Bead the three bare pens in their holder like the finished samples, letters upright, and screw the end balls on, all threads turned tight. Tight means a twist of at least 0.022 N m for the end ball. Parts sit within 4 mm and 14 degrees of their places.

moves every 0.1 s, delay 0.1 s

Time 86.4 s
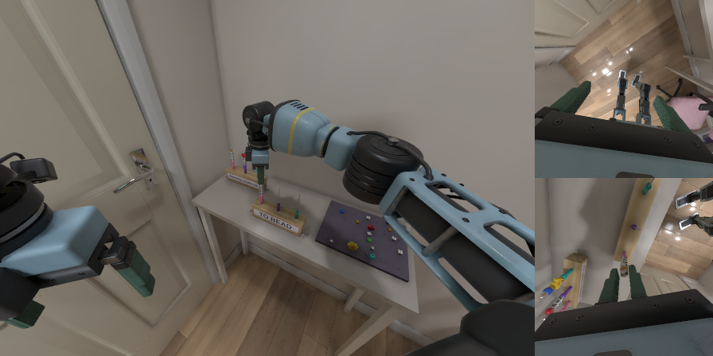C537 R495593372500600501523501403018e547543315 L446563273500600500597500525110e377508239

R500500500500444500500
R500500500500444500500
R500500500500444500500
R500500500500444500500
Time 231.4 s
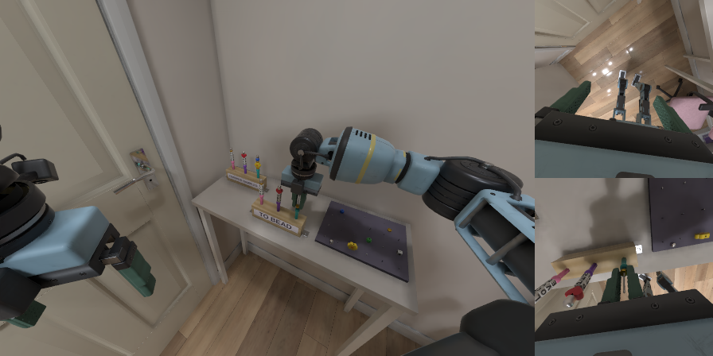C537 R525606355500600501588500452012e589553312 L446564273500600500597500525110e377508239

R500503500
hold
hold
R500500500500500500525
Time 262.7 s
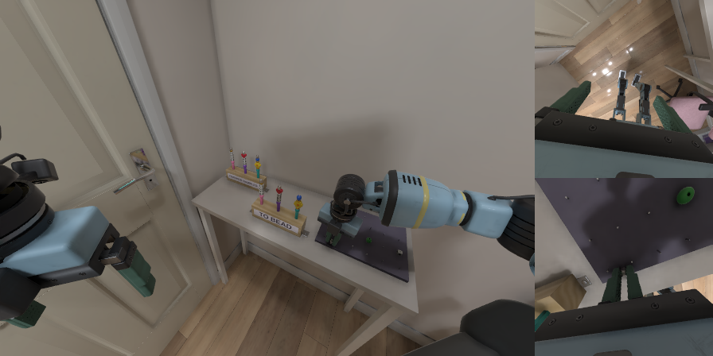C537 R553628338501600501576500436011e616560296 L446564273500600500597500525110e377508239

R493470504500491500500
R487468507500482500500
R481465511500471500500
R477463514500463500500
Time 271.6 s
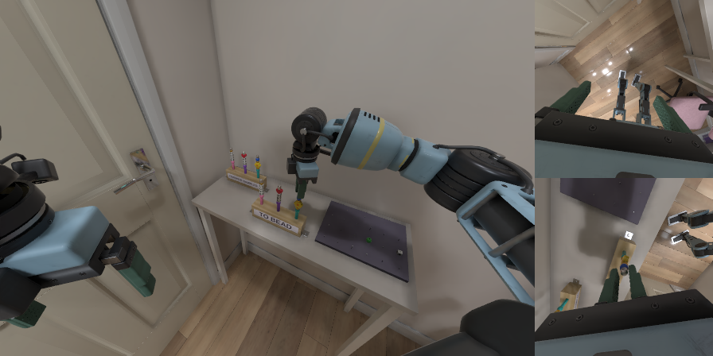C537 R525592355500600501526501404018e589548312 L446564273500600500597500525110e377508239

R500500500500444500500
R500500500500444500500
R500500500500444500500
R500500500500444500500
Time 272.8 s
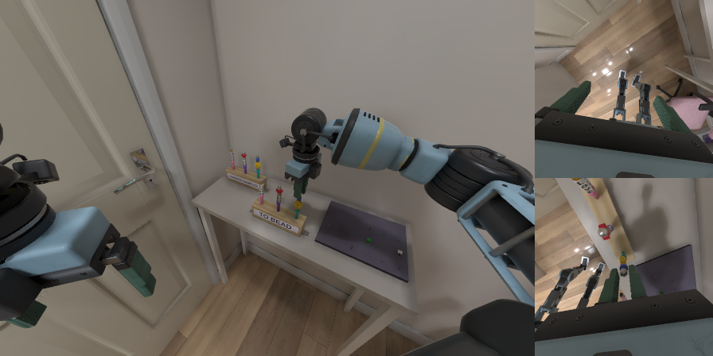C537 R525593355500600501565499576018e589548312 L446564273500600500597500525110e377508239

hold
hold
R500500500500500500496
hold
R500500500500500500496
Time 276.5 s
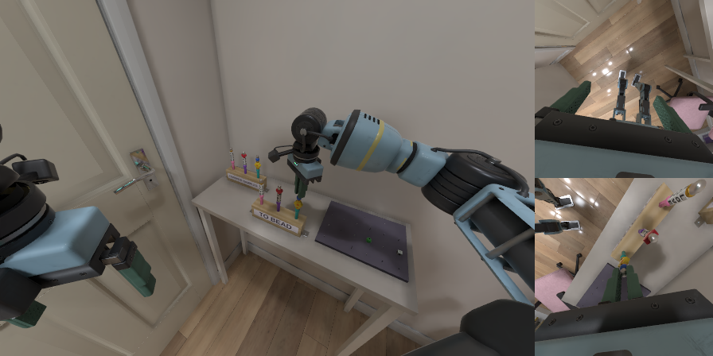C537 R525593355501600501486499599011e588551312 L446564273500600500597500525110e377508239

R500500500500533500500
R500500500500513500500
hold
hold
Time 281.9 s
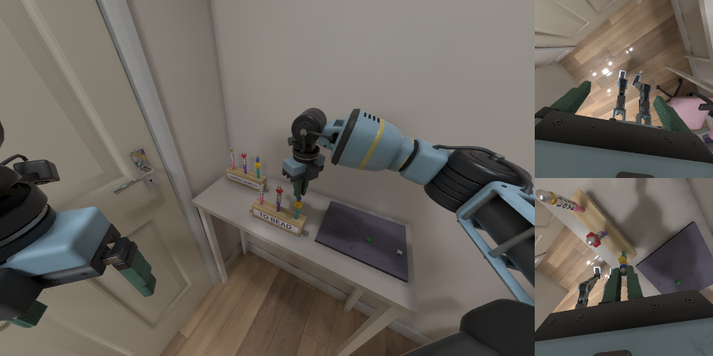C537 R525593355500600501595499532011e589549312 L446564273500600500597500525110e377508239

R500500500500556500500
R500500500500556500500
R500500500500556501500
R500500500500556501500
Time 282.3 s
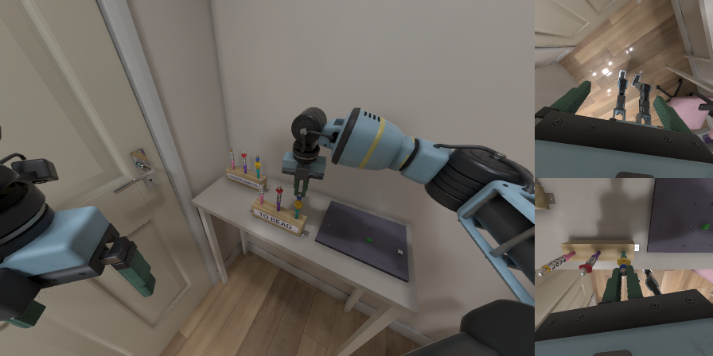C537 R525592355501600501587500451011e589548312 L446564273500600500597500525110e377508239

R500500500500556500500
R499500500500556500500
R499500500500556500500e500498500
R500500500500556500500
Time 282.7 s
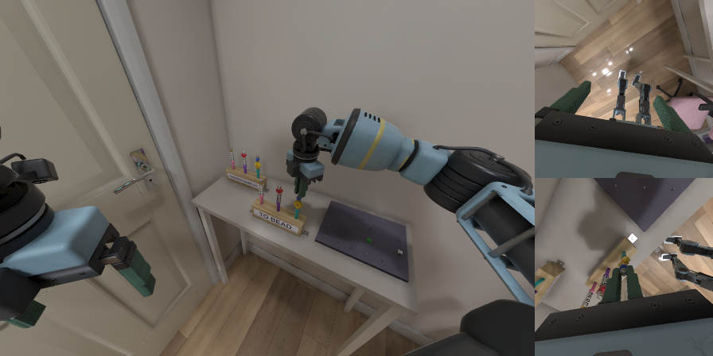C537 R525592355500600501522501403011e589548312 L446564273500600500597500525110e377508239

R500500500500556500500
R500500500500556500500
R500500500500556500500
R500500500500556500500
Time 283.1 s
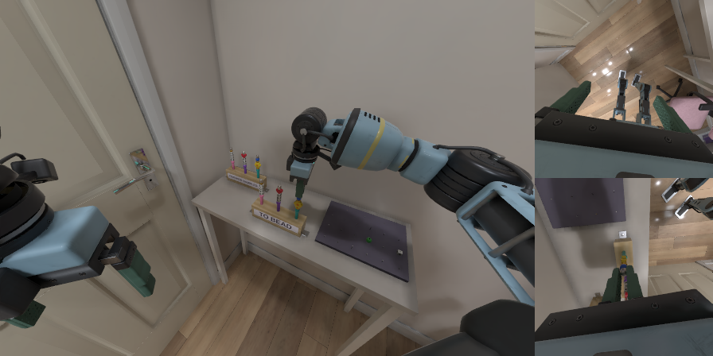C537 R525592355500600501443501418011e589549312 L446563273500600500597500525110e377508239

R500500500500555500500
R500500500500556500500
R500500500500556500500
R500500500500556500500
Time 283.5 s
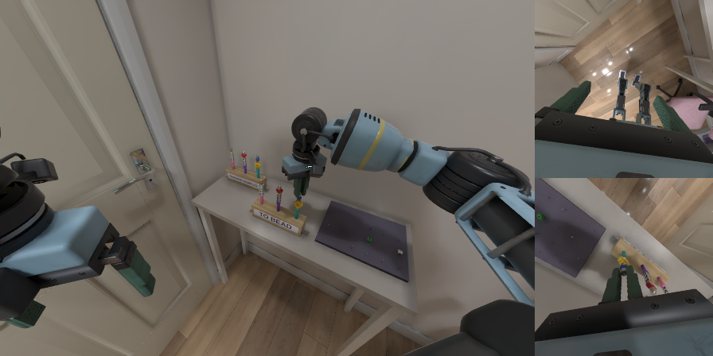C537 R525592355500600501401501487011e589550312 L446563273500600500597500525110e377508239

R500500500500556500500e500498500
R500500500500556500500
R500500500500556500500
R500500500500557500500
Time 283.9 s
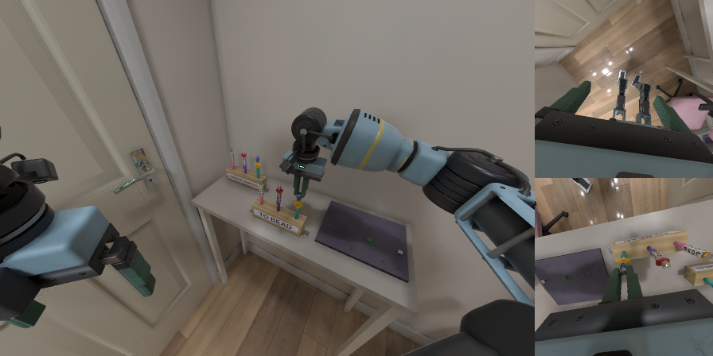C537 R525592355501600501423500564011e589550312 L446564273500600500597500525110e377508239

R500500500500556500500
R500500500500556500500
R500500500500556500500
R500500500500544500500
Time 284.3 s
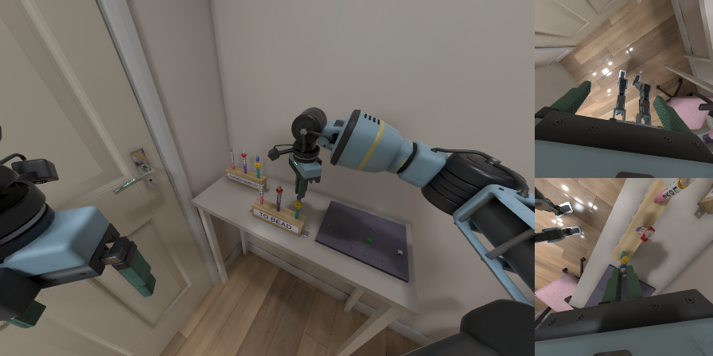C537 R525593355501600501506499600011e588551312 L446564273500600500597500525110e377508239

R500500500500522500500
hold
hold
R500500500500499500507
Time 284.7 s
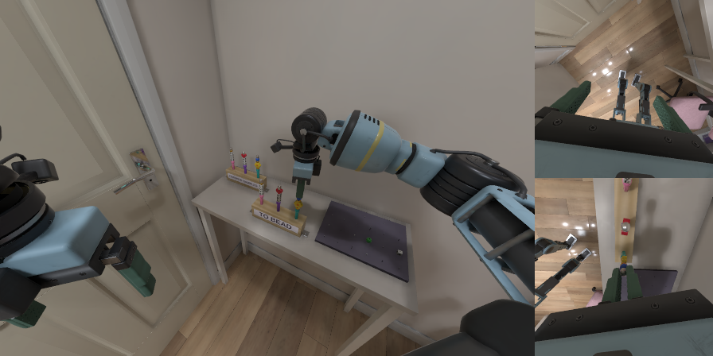C537 R525593355501600501526499597011e588551312 L446564273500600500597500525110e377508239

hold
hold
hold
R500500500500497500500
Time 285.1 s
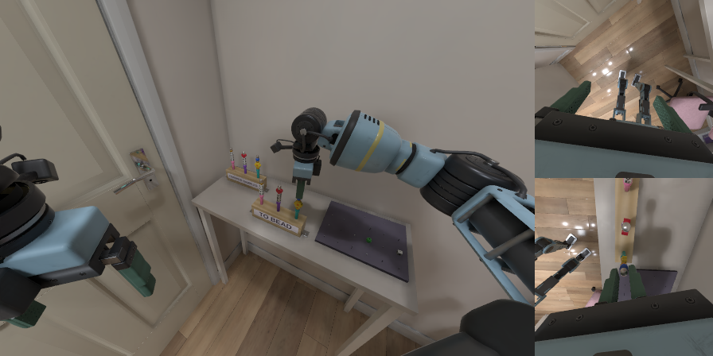C537 R525593355501600501525499597018e588551312 L446564273500600500597500525110e377508239

R500500500500477500500
R500500500500456500500
R500500500500446500500e501495500
R500500500500445500500
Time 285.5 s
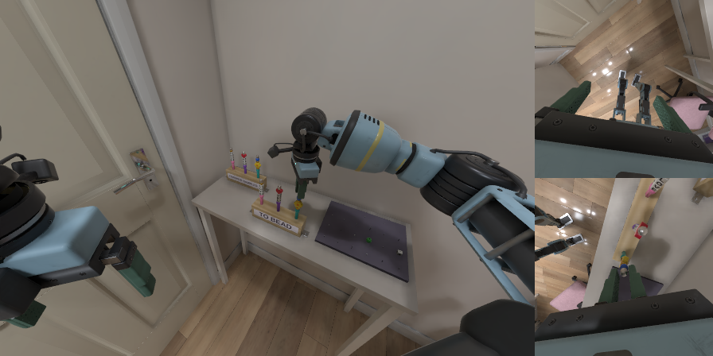C537 R525593355501600501472499596018e588550312 L446564273500600500597500525110e377508239

R500500500500445500500
R500500500500444500500
R500500501500444500500
R500500500500444500500
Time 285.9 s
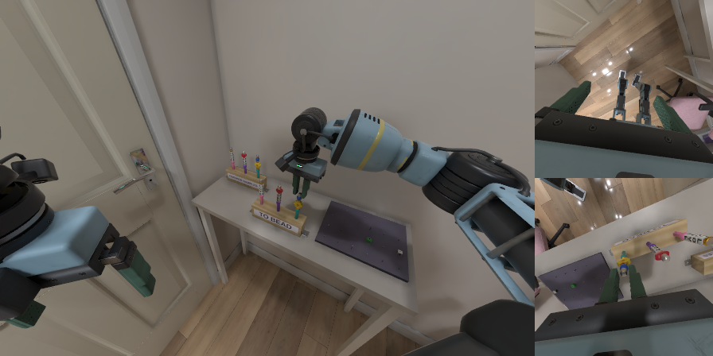C537 R525592355501600501410500544018e589550312 L446564273500600500597500525110e377508239

R500500500500444500500
R500500500500444500500
R500500500500444500500e502496499
R500500500500444500500
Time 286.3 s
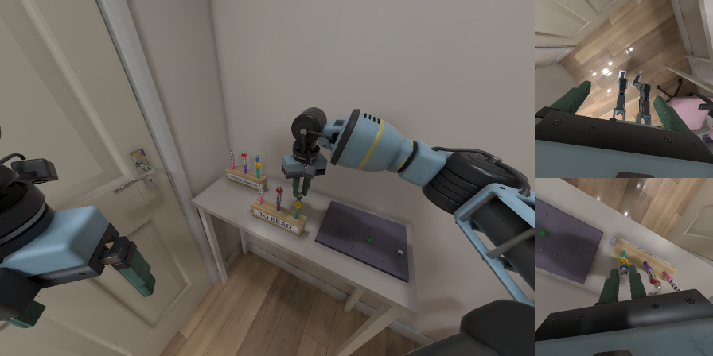C537 R525593355501600501407501463018e589549312 L446564273500600500597500525110e377508239

R500499500500444500500
R500501500500444500500
R500500500500445500500
R500500500500444500500
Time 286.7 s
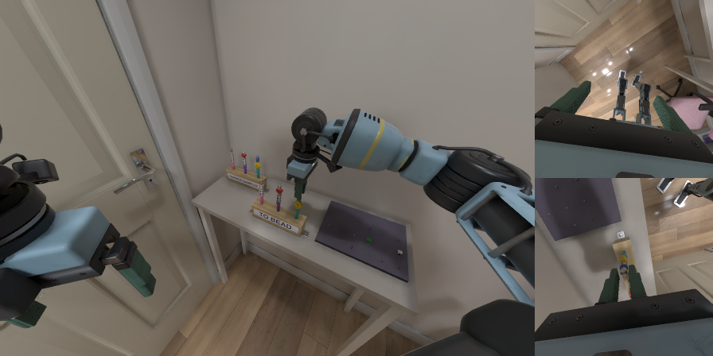C537 R525593355500600501465501406018e589549312 L446564273500600500597500525110e377508239

R500500500500444500500
R500500500500444500500
R500500500500444500500
R500500500500444500500e500496500
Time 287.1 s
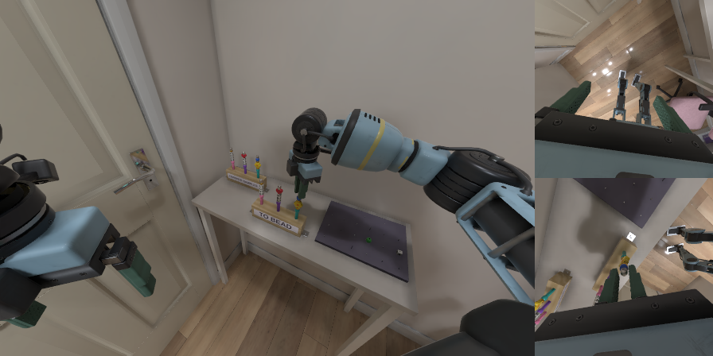C537 R525593355500600501545501411018e589549312 L446564273500600500597500525110e377508239

R500500500500444500500
R500500500500444500500
R500501500500444500500
R500500500500443500500
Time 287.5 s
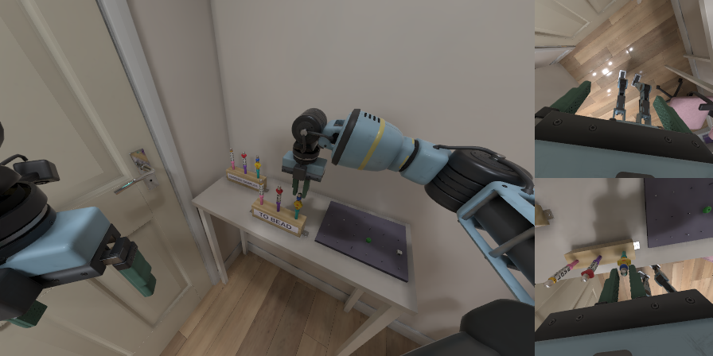C537 R525593355500600501596500474018e589549312 L446564273500600500597500525110e377508239

R500500500500444499500
R500500500500444499500
R499500500500444500500
R500500500500448500500
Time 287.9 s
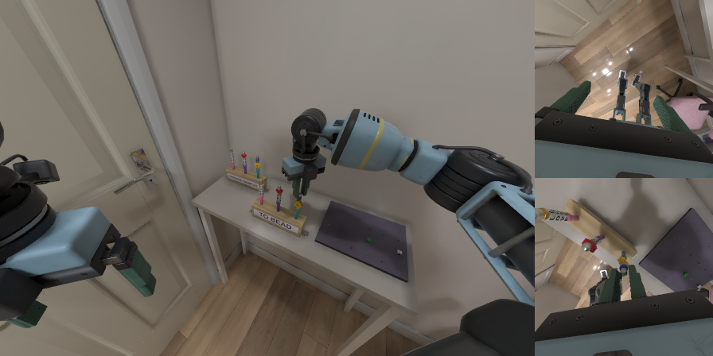C537 R525593355500600501584499554018e589549312 L446564273500600500597500525110e377508239

R500500500500467500500
R500500500500488500500
hold
R500500500
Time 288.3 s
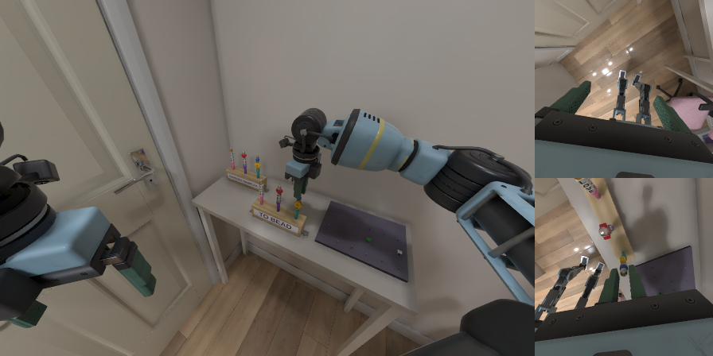C537 R525593355500600501565499576018e589549312 L446564273500600500597500525110e377508239

R500500500500500500496
hold
R500500500500500500496
hold
R500500500500500500497
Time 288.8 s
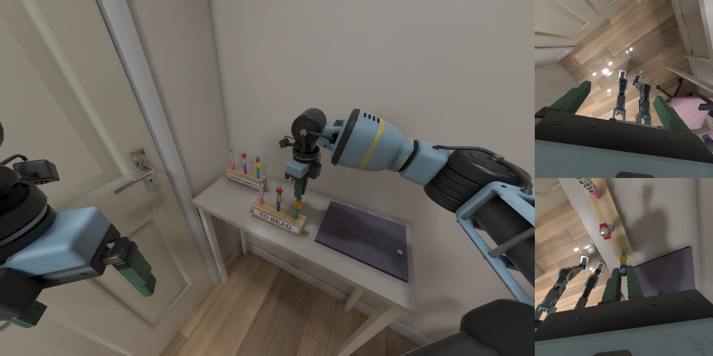C537 R525593355500600501565499576012e589549312 L446564273500600500597500525110e377508239

hold
R500500500500504500500e499496501
R500500500500524500500
R500500500500544500500
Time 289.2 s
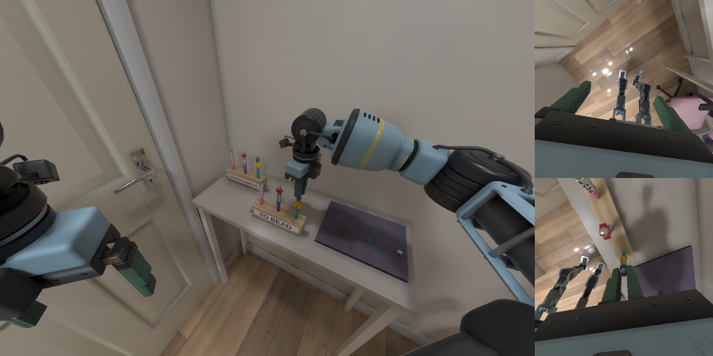C537 R525593355500600501570499572011e589548312 L446564273500600500597500525110e377508239

R500500500500554500500
R500500500500556500500
R500500500500556500500
R500500500500556500500
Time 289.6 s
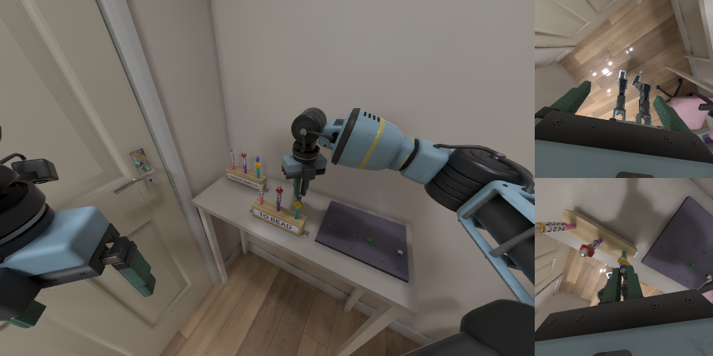C537 R525593355501600501600499501011e589548312 L446564273500600500597500525110e377508239

R500500500500556501500
R500500500500556501500
R500500500500555500500e500497500
R499500500500556500500
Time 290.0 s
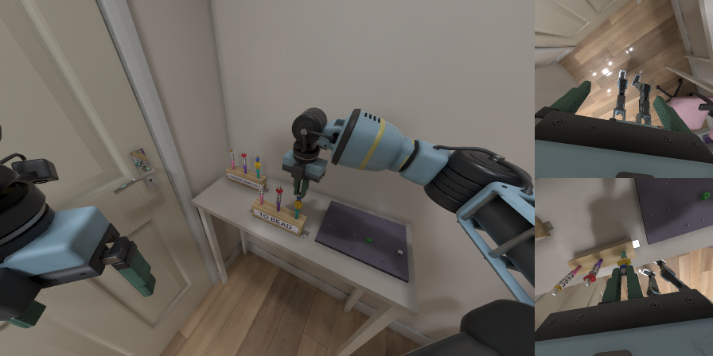C537 R526593355500600501568501427011e589548312 L446564273500600500597500525110e377508239

R499500500500557500500
R500500500500556500500
R500500500500556500500
R500500500500556501500
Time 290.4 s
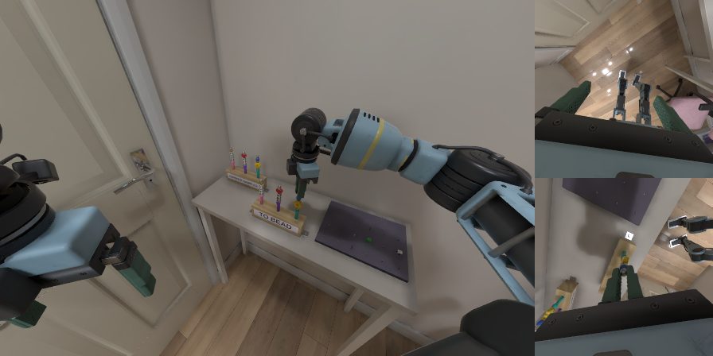C537 R525593355501600501492501400011e589549312 L446564273500600500597500525110e377508239

R500500500500556500500
R500500500500556500500
R500500500500556500500
R500500500500556500500
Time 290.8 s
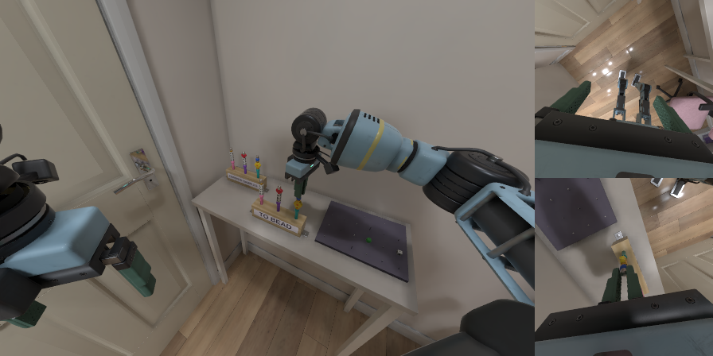C537 R525593355500600501420501439011e589550312 L446564273500600500597500525110e377508239

R500500500500556500500e500498500
R500499500500556500500
R500499500500556500500
R500500500500556500500
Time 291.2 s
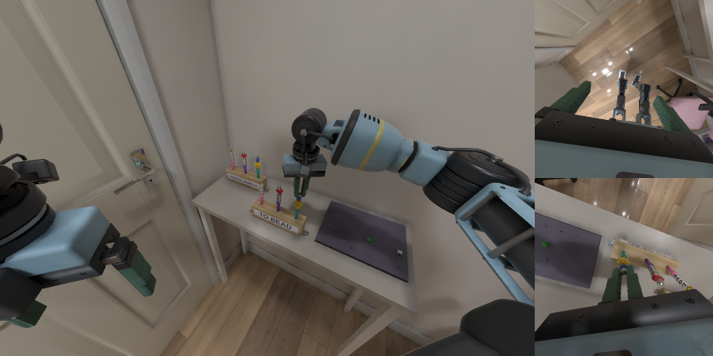C537 R525593355500600501402500518011e589550312 L446564273500600500597500525110e377508239

R500500500500556500500
R500500500500556500500
R500500500500556500500
R500500500500556500500
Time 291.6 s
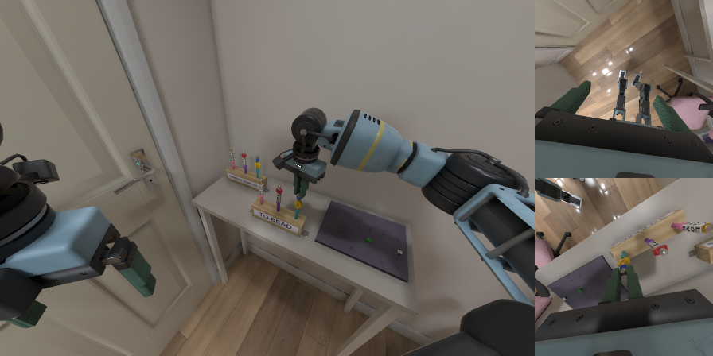C537 R525593355501600501447499585011e588551312 L446564273500600500597500525110e377508239

R500500500500556500500
R500500500500552500500e500498500
R500500500500533500500
hold
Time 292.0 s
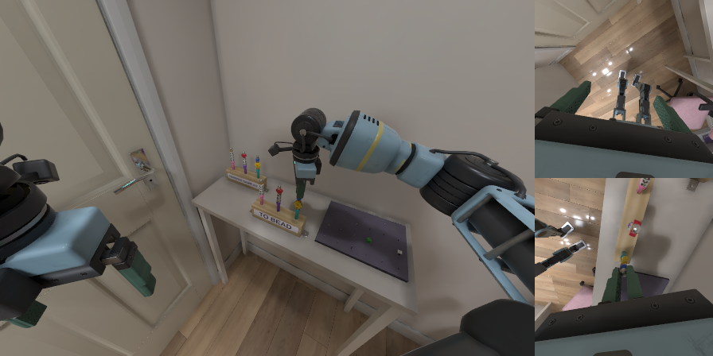C537 R525593355501600501521499598011e588550312 L446564273500600500597500525110e377508239

hold
R500500500500500500500
hold
R500500500500500500507
hold
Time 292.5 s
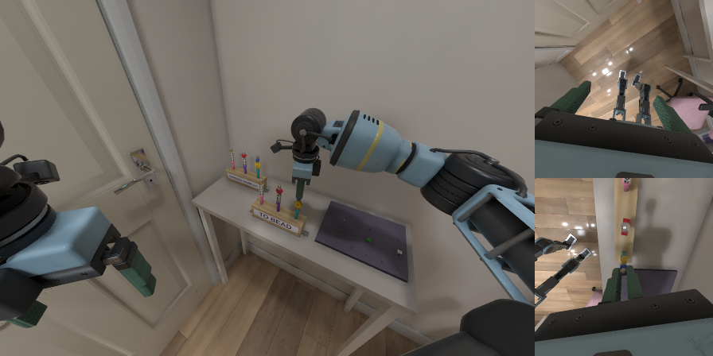C537 R525593355501600501526499597014e588551313 L446564273500600500597500525110e377508239

R500500500500496500500
R500500500500477500500
R500500500500456500500
R500500500500446500500
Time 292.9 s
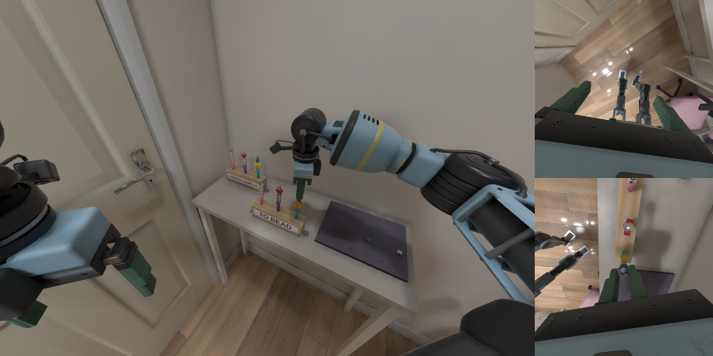C537 R525593355501600501503499600018e588551313 L446564273500600500597500525110e377508239

R500500500500444500500
R500500500500444500500
R500500500500444500500
R500500500500444500500
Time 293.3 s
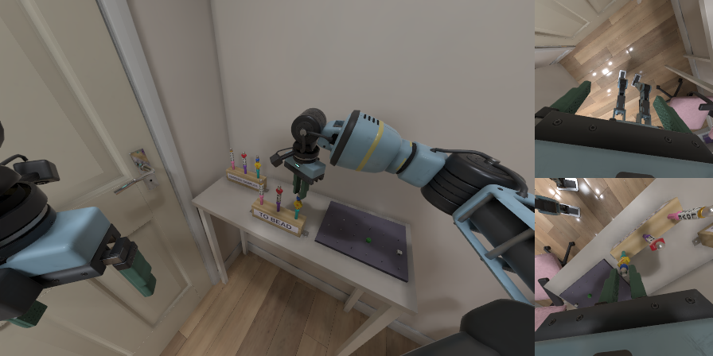C537 R525593355501600501421500562018e588550312 L446564273500600500597500525110e377508239

R500500500500444500500
R500500500500444500500e501496500
R500500500500444500500
R500500500500444500500
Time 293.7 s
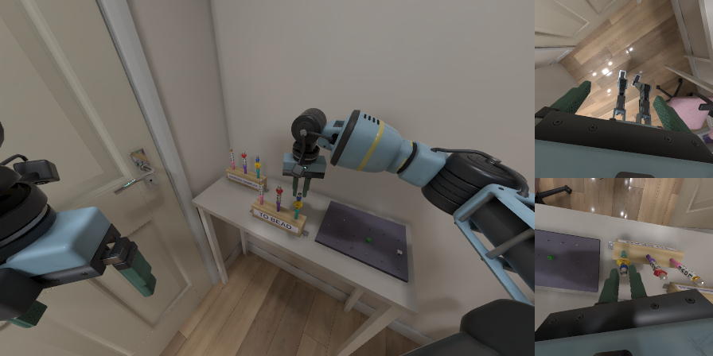C537 R525593355500600501400500494018e589549312 L446564273500600500597500525110e377508239

R500500500500444500500
R500500500500444500500
R500500500500444500500
R500500500500444500500
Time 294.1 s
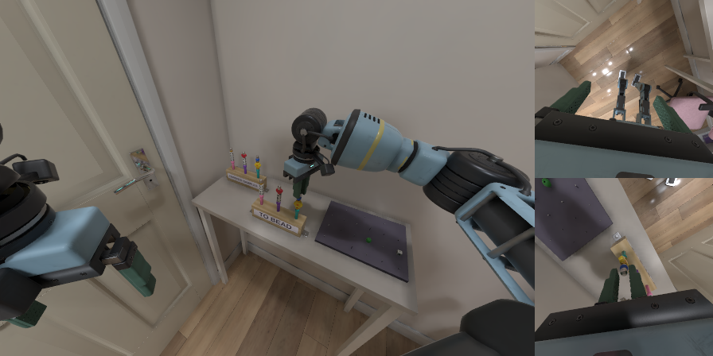C537 R525593355500600501437501422018e589549312 L446564273500600500597500525110e377508239

R500500500500444500500
R500500500500444500500e502496499
R500500500500444500500
R500499500500444500500
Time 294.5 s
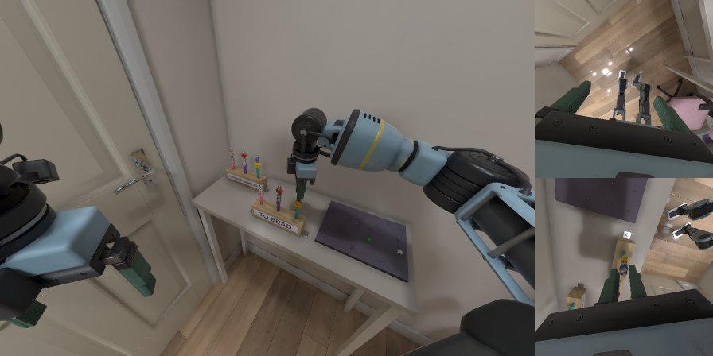C537 R525593355500600501516501401018e589548312 L446564273500600500597500525110e377508239

R500500500500444500500
R500500500500444500500
R500500500500444500500
R500500500500444500500
